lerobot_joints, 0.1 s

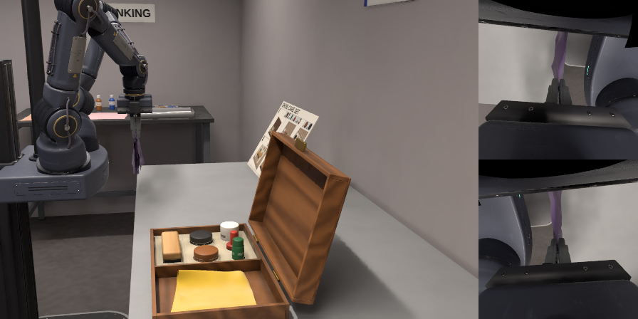R joints -29 17 13 125 -23 55 -32, 281 -50 1050, 0 0 -100, 100 0 0, 3. L joints -12 19 33 125 -29 58 -26, 281 56 1051, -1 0 -100, -100 0 1, 3. Torso joints 582. Base. Camera 327 -1721 1366, 17 96 -24, 98 -18 1
{"right_j1.pos": -29.5, "right_j2.pos": 16.6, "right_j3.pos": 12.9, "right_j4.pos": 125.1, "right_j5.pos": -22.8, "right_j6.pos": 54.9, "right_j7.pos": -31.9, "right_grip.pos": 3, "left_j1.pos": -12.1, "left_j2.pos": 18.5, "left_j3.pos": 32.6, "left_j4.pos": 125.1, "left_j5.pos": -28.7, "left_j6.pos": 57.9, "left_j7.pos": -25.7, "left_grip.pos": 3, "t1.pos": 581.9, "forward.pos": 0.0, "left.pos": 0.0, "turn_left.pos": 0.0}

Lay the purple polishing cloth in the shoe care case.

{"right_j1.pos": -29.4, "right_j2.pos": 16.6, "right_j3.pos": 12.8, "right_j4.pos": 125.1, "right_j5.pos": -22.8, "right_j6.pos": 54.9, "right_j7.pos": -32.0, "right_grip.pos": 0, "left_j1.pos": -12.2, "left_j2.pos": 18.6, "left_j3.pos": 32.6, "left_j4.pos": 125.1, "left_j5.pos": -28.8, "left_j6.pos": 58.0, "left_j7.pos": -25.5, "left_grip.pos": 2, "t1.pos": 582.0, "forward.pos": -1.5, "left.pos": -36.4, "turn_left.pos": 0.0}
